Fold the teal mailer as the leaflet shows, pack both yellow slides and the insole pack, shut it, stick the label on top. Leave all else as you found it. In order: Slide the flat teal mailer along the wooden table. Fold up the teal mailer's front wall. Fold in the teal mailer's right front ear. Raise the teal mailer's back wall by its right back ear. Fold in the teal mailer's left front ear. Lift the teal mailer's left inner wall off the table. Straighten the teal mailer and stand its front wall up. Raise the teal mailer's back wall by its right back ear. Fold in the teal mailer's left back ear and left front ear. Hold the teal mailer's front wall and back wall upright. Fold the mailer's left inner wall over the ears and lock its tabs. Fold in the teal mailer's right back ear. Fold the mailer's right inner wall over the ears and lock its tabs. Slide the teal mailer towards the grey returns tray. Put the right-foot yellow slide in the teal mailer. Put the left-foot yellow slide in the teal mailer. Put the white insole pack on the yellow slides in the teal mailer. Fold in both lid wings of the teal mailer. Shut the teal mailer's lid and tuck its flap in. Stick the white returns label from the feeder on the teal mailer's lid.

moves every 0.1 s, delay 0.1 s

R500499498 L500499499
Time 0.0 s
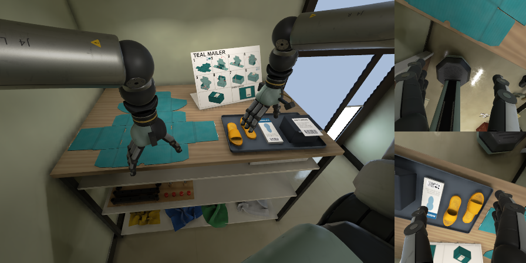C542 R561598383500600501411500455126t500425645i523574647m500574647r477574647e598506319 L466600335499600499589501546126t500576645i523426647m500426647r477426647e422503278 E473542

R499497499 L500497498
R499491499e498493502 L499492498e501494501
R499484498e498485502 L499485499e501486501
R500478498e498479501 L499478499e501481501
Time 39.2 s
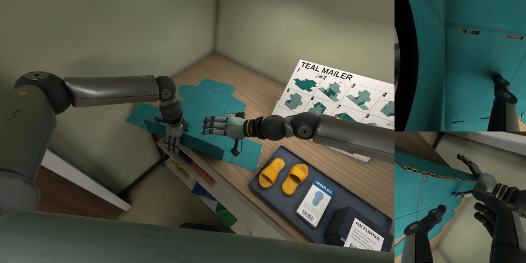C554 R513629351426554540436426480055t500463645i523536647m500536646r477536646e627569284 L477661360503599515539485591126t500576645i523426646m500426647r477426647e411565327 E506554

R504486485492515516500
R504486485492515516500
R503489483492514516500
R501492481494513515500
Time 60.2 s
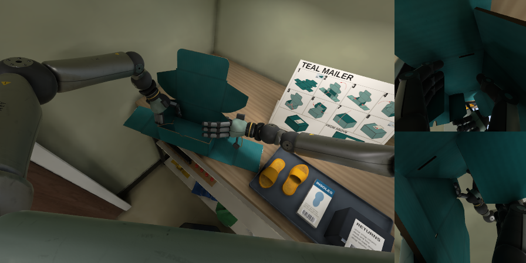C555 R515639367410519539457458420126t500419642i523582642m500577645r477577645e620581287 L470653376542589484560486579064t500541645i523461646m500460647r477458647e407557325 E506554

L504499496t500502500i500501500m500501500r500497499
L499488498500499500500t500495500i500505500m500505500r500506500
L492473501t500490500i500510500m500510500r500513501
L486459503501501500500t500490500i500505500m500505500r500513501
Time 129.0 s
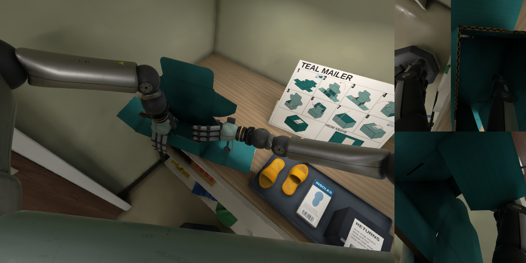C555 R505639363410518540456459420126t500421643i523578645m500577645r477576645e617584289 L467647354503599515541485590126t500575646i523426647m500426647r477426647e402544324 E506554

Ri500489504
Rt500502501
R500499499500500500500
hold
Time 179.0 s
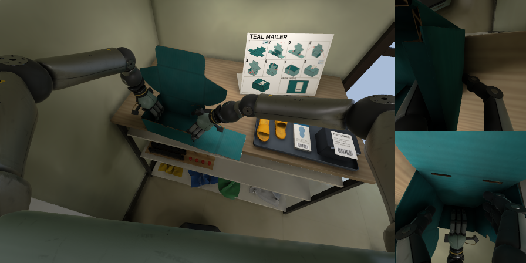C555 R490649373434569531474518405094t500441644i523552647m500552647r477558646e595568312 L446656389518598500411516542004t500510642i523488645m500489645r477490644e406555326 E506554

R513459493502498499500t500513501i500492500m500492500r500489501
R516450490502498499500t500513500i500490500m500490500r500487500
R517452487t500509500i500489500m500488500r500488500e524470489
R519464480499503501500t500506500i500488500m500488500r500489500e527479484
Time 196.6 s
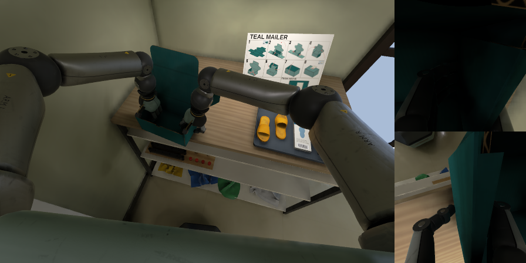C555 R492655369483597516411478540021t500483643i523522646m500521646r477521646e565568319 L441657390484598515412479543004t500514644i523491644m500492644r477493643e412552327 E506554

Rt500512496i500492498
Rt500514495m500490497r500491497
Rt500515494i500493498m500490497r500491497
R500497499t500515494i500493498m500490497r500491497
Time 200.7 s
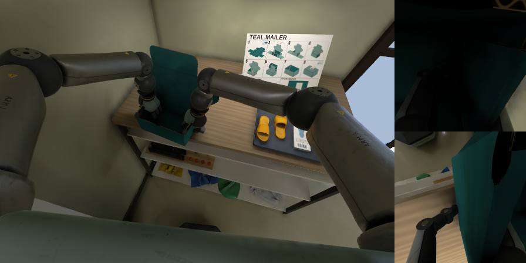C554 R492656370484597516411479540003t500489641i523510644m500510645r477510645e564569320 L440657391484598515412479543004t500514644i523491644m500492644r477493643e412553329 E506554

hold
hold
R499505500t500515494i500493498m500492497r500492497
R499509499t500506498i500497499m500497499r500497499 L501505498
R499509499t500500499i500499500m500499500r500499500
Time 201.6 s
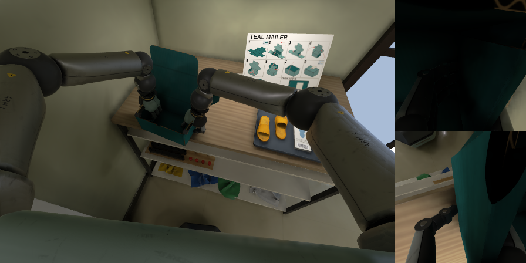C555 R493656369484598515411479540007t500487641i523511645m500512645r477512645e564569319 L440657390484598515412479543004t500514644i523491643m500492644r477493643e412552328 E506554

R499465499500500496500t500494500i500508500m500508500r500508500e491475505
R499461499500500496500t500487502i500511501m500511501r500511501e490463506
R502461499501501496500t500492502i500504501m500504501r500504501e491458506
R507461498506500496500t500493502i500504501m500504501r500504501e504457502
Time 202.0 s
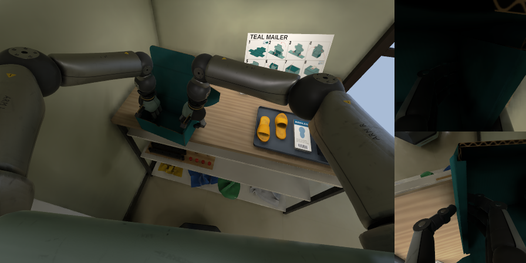C555 R492643369489598515410484540018t500482642i523518645m500518645r477518646e562559321 L440657390484598515412479543004t500514644i523491643m500492644r477493643e412552328 E506554

R514463496510499497500t500494501i500505500m500505500r500505500e517463499
R522476493508493496500t500491501i500509500m500510500r500509500e521469497
R527491489504487495500t500488500i500512500m500512500r500512500e521478496
R529497488501484494500t500487501i500513501m500513501r500513501e523485495
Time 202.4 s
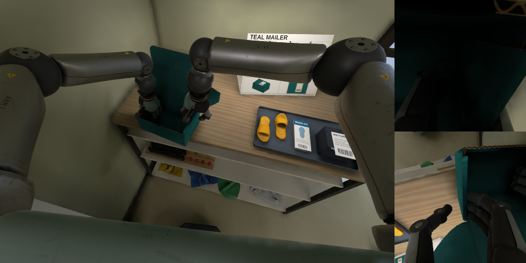C555 R498629368494596526408484535033t500474644i523524646m500524646r477524646e568543321 L440657390484598515412479543004t500514644i523491643m500492644r477493643e412552328 E506554

R530499488501483494500t500487500i500513500m500512500r500513500
R529499488501483494500t500487500i500512500m500512500r500512500
R530499487501484494500t500487500i500512500m500512500r500512500
R529499487500484494500t500487500i500512500m500512500r500512500
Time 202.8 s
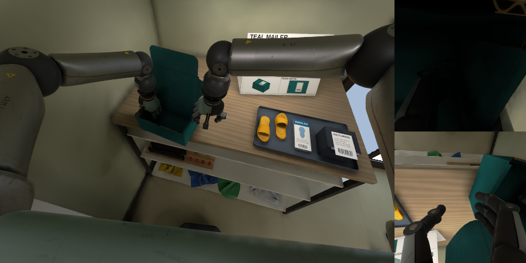C555 R510628363496596527401493511061t500460645i523538646m500538647r477538647e579537318 L440657390484598515412479543004t500514644i523491643m500492644r477493643e412552328 E506554

R528499488500485495500t500487500i500512500m500512500r500512500
R517499492500490497500t500487500i500512500m500512500r500512500
R506500497t500485500i500512500m500512500r500512500
Rt500488500i500512500m500512500r500512500
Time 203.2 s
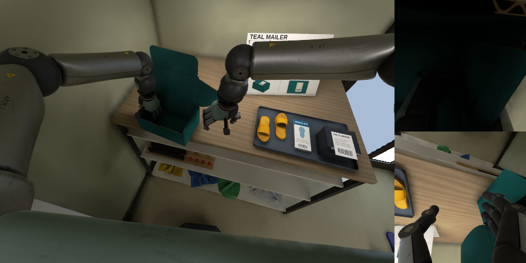C555 R520628359497596527400499490089t500446645i523552647m500552647r477552647e588535315 L440657390484598515412479543004t500514644i523491643m500492644r477493643e411552328 E506554

Rt500487500i500511500m500512500r500512500
Rt500487500i500512500m500512500r500512500
R501500499t500489499i500508500 Lm500509496
R501501499t500490498i500512497m500511497r500511497
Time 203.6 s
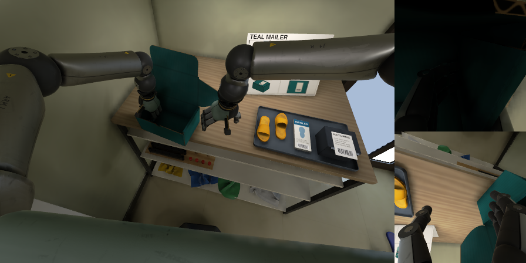C555 R521628359497596527401500490119t500431645i523567647m500567647r477568647e588535315 L440657390484598515412479543004t500514644i523491643m500492644r477493643e412552328 E506554

R501501499t500488494i500512495m500511495r500511495
Rt500486492i500513493m500513493r500513493
R501500499t500486491i500513492m500513492r500513492
Rt500486490i500512492m500513492r500512492
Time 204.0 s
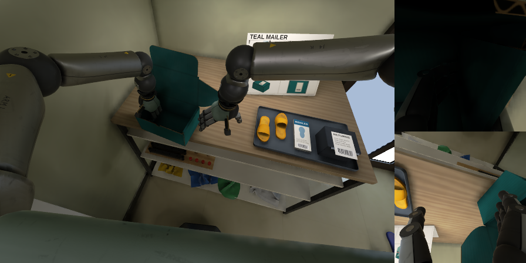C555 R521628359497596527401500490126t500419641i523580643m500580643r477580643e588536315 L440657390484598515412479543004t500514644i523491643m500492643r477493643e412552328 E506554

Rt500487490i500513492m500513492r500513492
Rt500491493m500509494r500509494
hold
Rt500498498
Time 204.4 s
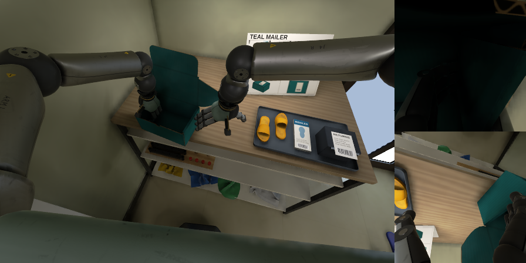C555 R521628359497596527401500490126t500404631i523595634m500594634r477595634e588536315 L440657390484598515412479543004t500514644i523491643m500492643r477493643e412552328 E506554

R517499502500496499500
R539498506498489499500e530495486
R554497508497485499500
R557497508497484498500
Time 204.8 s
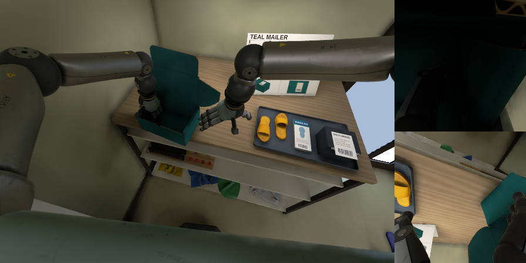C555 R529628360496597526402501483126t500403630i523596633m500596632r477596633e595535312 L441657390484598515412479543004t500514644i523491643m500492643r477493643e412552328 E506554

R555498508497485498500 L511504497499498500500
R554497509497485498500 L524503496498496497500
R553498509497485498500e520496484 L533502495498495495500
R551500509497485498500 L535501495498494495500
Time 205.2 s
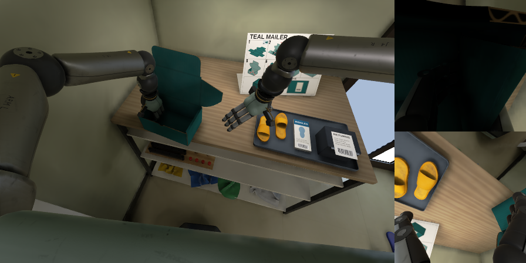C555 R552627364494598520408502460126t500403630i523596633m500596632r477596633e610534303 L445657390486598513411482541004t500514644i523491643m500492643r477493643e414553328 E506554

R540502509496483497500 L535501496498494495500
R529505508496481497500 L535501495498494494500
R518507508496479497500 L534501495498494494500
R512509508496477496500 L534501495498493494500
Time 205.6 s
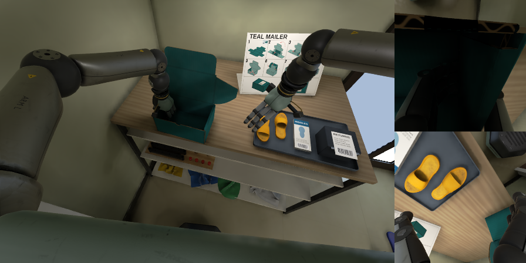C555 R570628368493599513422502438126t500403630i523596633m500596632r477596633e613532299 L459656388493599510406490533004t500514644i523491644m500492643r477493643e420555330 E506554

R508510509496477496500 L535501495498493495500
R506512509495477497500 L536502495499494496500
R506512509495477497500 L536502495500494498500
R505511509496477496500 L535502495500494499500t500484494
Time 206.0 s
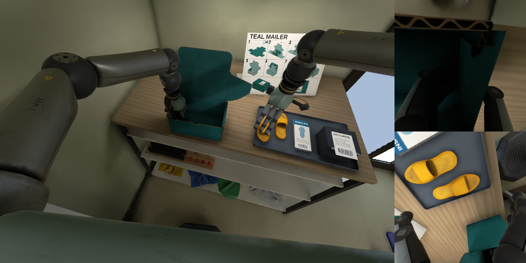C555 R574633372495600503447500415126t500403630i523596633m500596632r477596633e606533305 L475656387499600507403497524004t500513644i523491644m500492644r477493644e429557331 E506554

R503509507497482497500e479509514 L529502495499495499500t500493498i500504499m500504499r500504499e529503501
R502506503498489498500 L520502495499497499500t500501500i500499500m500500501r500501500
R501502501499495499500 L512502496m500499500r500499500
L505502497i500499500r500499500
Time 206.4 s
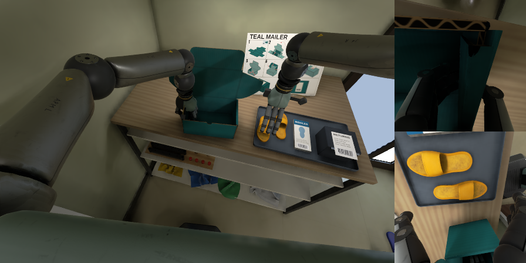C555 R576637375499600497472497404126t500403630i523596633m500596632r477596633e598536310 L486656386499600507402497517005t500514644i523490644m500491644r477492644e439558332 E506554

L500500498t500500499i500499500m500499500r500498500
L500496498500499499500t500501500i500498500m500497500r500497500
L499484498500499496500t500505500i500494501m500492501r500493501
L498468497499499492500t500511500i500488501m500487501r500488501
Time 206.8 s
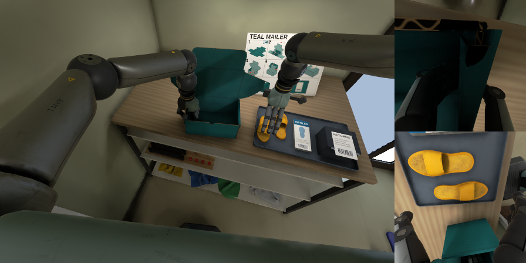C555 R576637375499600497473497404126t500403630i523596633m500596632r477596633e597536310 L488656385499600507401498516009t500516644i523489644m500490644r477491644e439558332 E506554

R499499498 L496458497499499490500i500488502m500488502r500488502e472477500
L496457496498499490500t500502501i500497502m500497502r500496502e475474499
L493454497499500493500t500501500i500497501m500497501r500496501e479472497
L489451497500502497500t500503501i500496501m500496501r500495501e486467496
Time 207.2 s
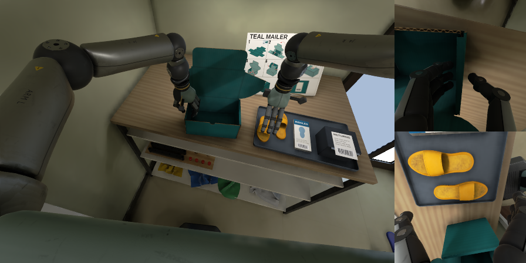C555 R576637375499600497473497404126t500403630i523596633m500596632r477596633e598536310 L487641385512599505402511515029t500525644i523478646m500478646r477479646e427549331 E506554

L488457499502508500500t500504500i500495500m500495500e489468495
L488466500504517501500
L488473503506522501500r500498500
L488474504507523501500
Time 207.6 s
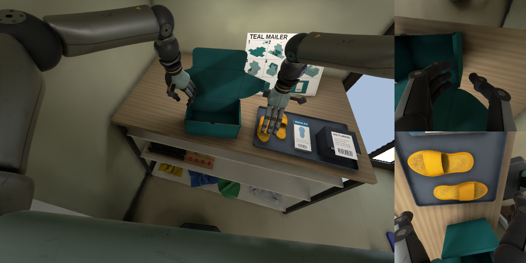C555 R576638375499600497473497404126t500403630i523596633m500596632r477596633e597536311 L482623385515599507405512528035t500527645i523475647m500475647r477475647e420536329 E506554

L487474504507522501500
L487474504506522501500
L488475505506523501500
L489477507507523501500
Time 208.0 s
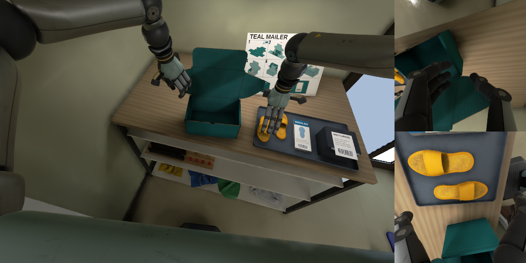C555 R576638375499600497473497404126t500403630i523596633m500596632r477596633e597536310 L477612387517598511420507559036t500528645i523474647m500474647r477474647e415529326 E506554

L491481508507523501500
L493486509507523500500
L495490509507522499500
L495492509507522498500
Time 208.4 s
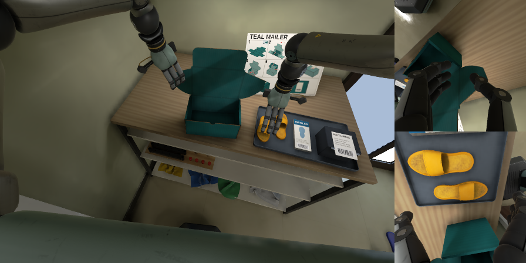C555 R576638375499600497473497404126t500403630i523596633m500596632r477596633e597536311 L474604391521597514445499583036t500528645i523474647m500474647r477474647e411525323 E506554

L496494511508523498500
L497496512508523498500
L498497512507522498500
L498497512507523498500
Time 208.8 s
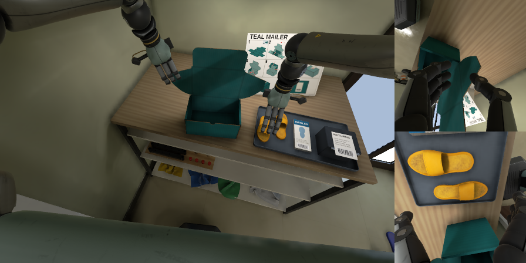C555 R576638375499600497473497404126t500403630i523596633m500596632r477596633e598536311 L472602396528594516476491597036t500528645i523474647m500474647r477474647e409524322 E506554

L498498512507523498500
L498498512507522498500
L499498508505516498500
hold
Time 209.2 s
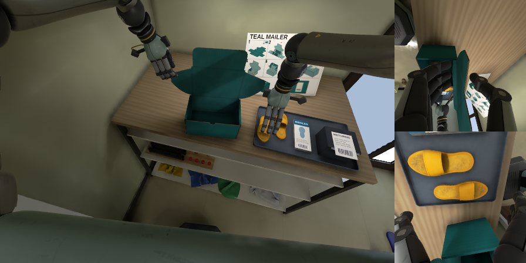C555 R576638375499600497473497404126t500403630i523596633m500596632r477596633e597536310 L472601402537592514509481598036t500528645i523474647m500474647r477474647e411524323 E506554

L500499499501501500500
hold
hold
hold
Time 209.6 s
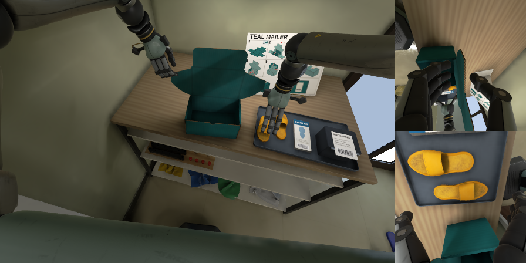C555 R576638375499600497473497404126t500403630i523596633m500596632r477596633e598536310 L471601403538591514515479597036t500528645i523474647m500474647r477474647e412524323 E506554

hold
R499499498 L501498498
hold
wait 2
R504521498
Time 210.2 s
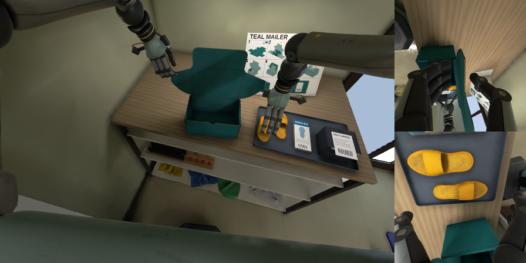C555 R576637375499600497473497404126t500403630i523596633m500596632r477596633e598536310 L472601403538591514514479597036t500528645i523474647m500474647r477474647e411524323 E506554

R506541498500501500500
R505543498e496536506
R502532499
R501521498
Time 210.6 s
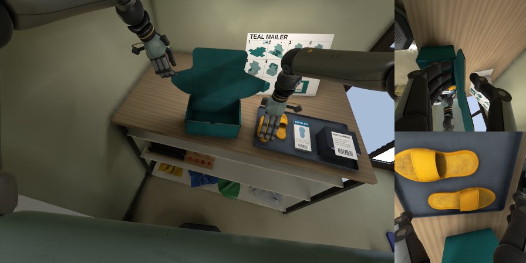C555 R578651375499600496472496404126t500403630i523596633m500596632r477596633e597545312 L472601403538591514514479597036t500528645i523474647m500474647r477474647e412524323 E506554

R500512498
R500507498
R500505499
hold
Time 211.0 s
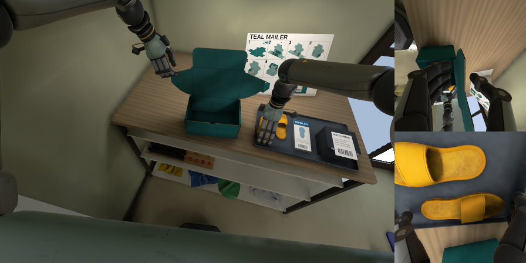C555 R578658375499600497472497404126t500403630i523596633m500596632r477596633e596550312 L472601403538591514514479597036t500528645i523474647m500474647r477474647e411524323 E506554

hold
R500499498
hold
Rt500501501i500499500m500498501r500499500
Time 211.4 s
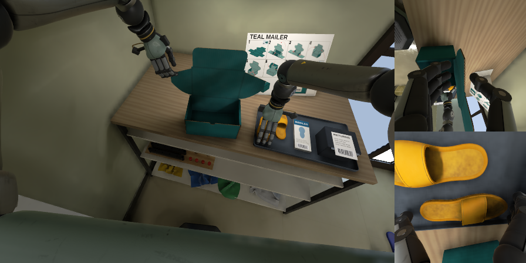C555 R578659375499600497472497404126t500403630i523596633m500596632r477596633e596551312 L472601403538591514514479597036t500528645i523474647m500474647r477474647e411524323 E506554

Rt500505504i500496502m500494503r500495502
Rt500508507i500492505m500491506r500492505
Rt500511508i500490506m500489507r500490507
Rt500512509i500489508m500501500r500489508
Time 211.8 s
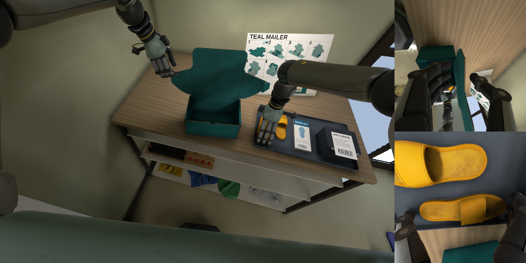C555 R578659375499600497472497404126t500407633i523592635m500591636r477591635e596551312 L472601403538591514514479597036t500528645i523474647m500474647r477474647e412524323 E506554

Rt500513509i500490507m500503498r500488508
Rt500505504i500489507r500488508
Rt500499499i500489506r500488505
Rt500507504i500498501m500497502r500499500
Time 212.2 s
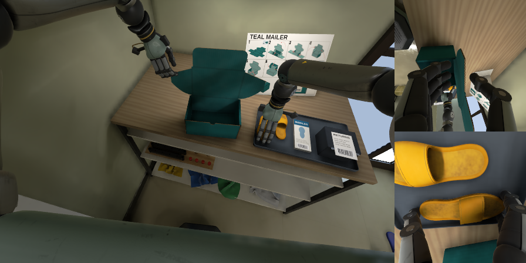C555 R578658375499600498472498404126t500413638i523579644m500592635r477579644e596550312 L472601403538591514514479597036t500528645i523474647m500474647r477474647e412524323 E506554

Rt500511506i500499500m500495503r500499500
R500501498500500500500t500514507i500498500m500494503r500499500
Rm500495503r500498501
hold
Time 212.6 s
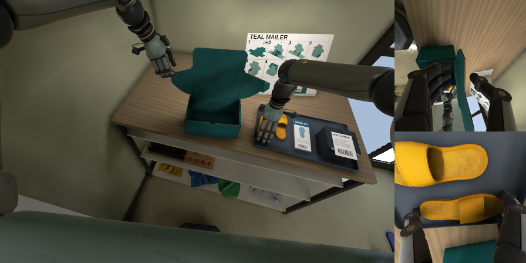C555 R578658375499600498472498404126t500415639i523578644m500589637r477578644e597550312 L472601403538591514514479597036t500528645i523474647m500474647r477474647e412524323 E506554

Rt500510505i500498501r500498501
R499501497m500495503
hold
R500501497
hold
R500500497
hold
Rt500508504
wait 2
R500496499
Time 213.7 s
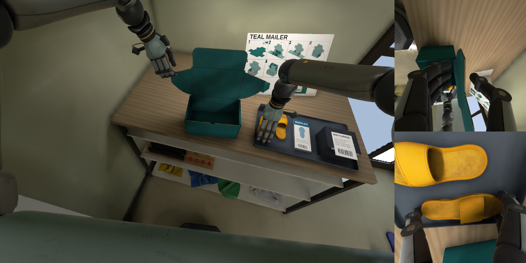C555 R578658375499600498472498404126t500417641i523576645m500588638r477577645e597550312 L472601403538591514514479597036t500528645i523474647m500474647r477474647e412524323 E506554

R500492499
R500485499t500506503
R500479498m500495503r500498501 L500499498
R500476498
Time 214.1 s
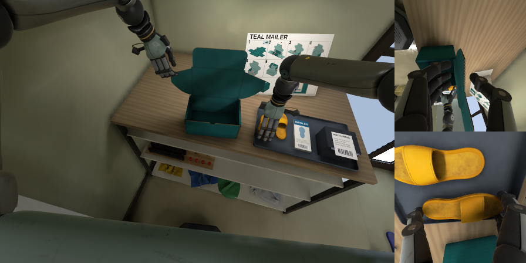C555 R578653375499600498472497404126t500419642i523576645m500588637r477576645e597548312 L472601403538591514514479597036t500528645i523474647m500474647r477474647e411524323 E506554

R500476498
R500484499
hold
hold
